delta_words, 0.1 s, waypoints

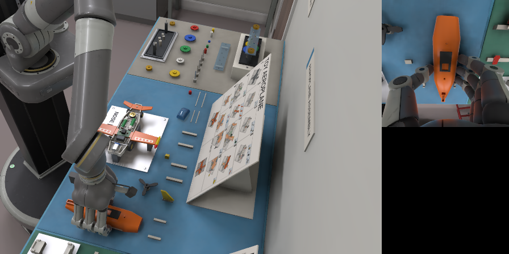R -178 863 450, 0 100 0, -27 0 -96, 53, tips 0 -40 176, 30 36 178, 0 36 178, -30 36 178. Base. Camera 887, 5 75 66, 100 -7 0

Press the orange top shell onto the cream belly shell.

R up 1 close 17t500518496i500493499m500492499r500493499 B500500500
